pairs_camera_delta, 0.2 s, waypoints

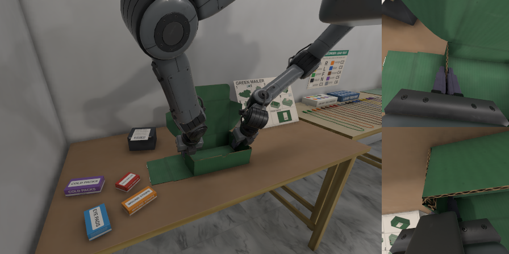R 210 81 841, -14 55 82, -94 18 -28, 15. L -20 109 772, -15 53 83, 96 -12 25, 8. Base. Camera 461, -1 -91 -41

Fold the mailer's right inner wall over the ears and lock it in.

R: position x=+4 y=+9 z=+10 rotation rx=+2.5 ry=+0.2 rz=+0.0 grip=-3 | L: position x=+4 y=+0 z=+0 rotation rx=+0.1 ry=+0.7 rz=+0.4 grip=-2 | base forward=+0 left=+0 turn_left=+0.0
